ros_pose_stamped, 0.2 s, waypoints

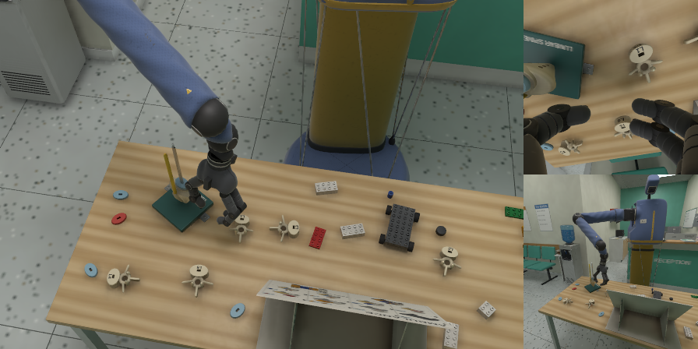R 624 -445 114, 23 -15 -96, 49 87 -1, 52, tips 0 -38 162, 15 36 163, -15 37 163. Base. Camera 1377 -248 1415, -56 -5 -83, -6 100 -1
pose: {position: {x: 0.6236, y: -0.4449, z: 0.1139}, orientation: {x: 0.251, y: 0.958, z: -0.042, w: 0.132}}
gripper: {position: 0.0516}
thumb: {thumb_x: 0.0000, thumb_y: -0.0377, thumb_z: 0.1616}
index: {index_x: 0.0152, index_y: 0.0363, index_z: 0.1629}
middle: {middle_x: -0.0152, middle_y: 0.0365, middle_z: 0.1631}
base: {forward: 0.0000, left: 0.0000, turn_left: 0.000}

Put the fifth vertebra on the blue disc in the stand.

pose: {position: {x: 0.6788, y: -0.4581, z: 0.0983}, orientation: {x: 0.151, y: 0.977, z: -0.020, w: 0.146}}
gripper: {position: 0.0511}
thumb: {thumb_x: 0.0000, thumb_y: -0.0378, thumb_z: 0.1610}
index: {index_x: 0.0152, index_y: 0.0367, index_z: 0.1625}
middle: {middle_x: -0.0152, middle_y: 0.0370, middle_z: 0.1628}
base: {forward: 0.0000, left: 0.0001, turn_left: 0.001}
